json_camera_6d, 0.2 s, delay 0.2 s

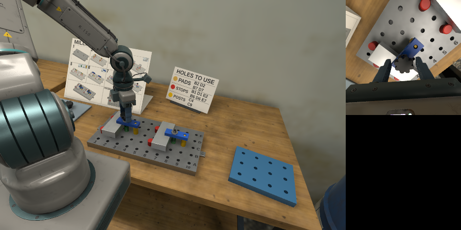R -184 0 741, -9 81 59, 50 55 -67, 54. Base. Camera 552, 9 -81 -58
{"arm": {"position": [-0.184, 0.000, 0.741], "rotation": [0.862, -0.232, 0.451, 0.499, 0.545, -0.673], "gripper": 0.054}, "base": [0.000, 0.000, 0.000]}

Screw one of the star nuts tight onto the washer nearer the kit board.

{"arm": {"position": [-0.184, 0.000, 0.740], "rotation": [0.743, -0.336, 0.579, 0.662, 0.491, -0.566], "gripper": 0.054}, "base": [0.000, 0.000, 0.000]}
